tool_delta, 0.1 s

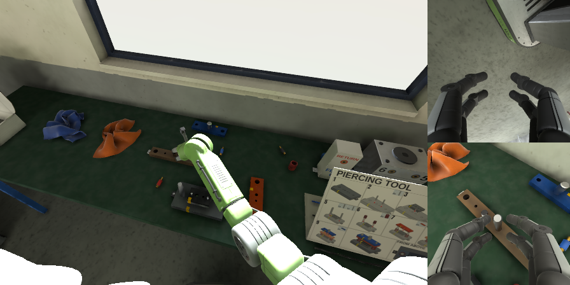R -130 698 539, -32 76 56, 87 0 50, 26, tips 19 -21 147, 18 21 146, -18 21 146, -18 -21 147. L -364 1069 -131, 1 95 -31, 78 -20 -60, 39, tips 18 28 147, 18 -28 146, -18 -28 146, -18 28 147. Base. Head 0 50. Camera 1643, 0 77 64, 100 0 0

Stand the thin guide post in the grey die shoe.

R499499498500500500488t500503500i500498500m500498500r500503500 L500500500500500500501t500500500i500500500m500500500r500500500 B500500500
